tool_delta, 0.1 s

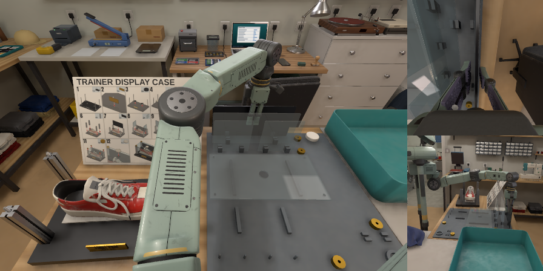R 188 442 600, -1 100 -1, 1 1 100, 18. Base. Head -29 41. Camera 535, 0 66 75, 100 0 0

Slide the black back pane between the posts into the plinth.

R500500500500500500482 B500500500
